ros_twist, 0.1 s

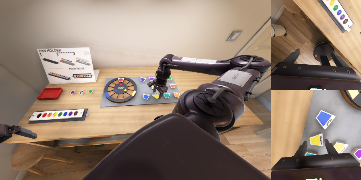R 299 -473 54, 0 0 -100, 96 -29 0, 61. L 454 235 227, 0 0 -100, 0 -100 0, 110. Base. Head -44 50. Camera 110 -55 618, 46 -44 -77, -69 -72 0

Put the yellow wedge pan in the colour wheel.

right_twist: {linear: {x: 0.001, y: -0.001, z: -0.025}, angular: {x: 0.00, y: 0.00, z: 0.00}}
right_gripper: {position: 0.061}
left_twist: {linear: {x: 0.000, y: 0.000, z: 0.000}, angular: {x: 0.00, y: 0.00, z: 0.00}}
left_gripper: {position: 0.110}
cmd_vel: {linear: {x: 0.000, y: 0.000}, angular: {z: 0.00}}
head: {pan: 0.00, tilt: 0.00}
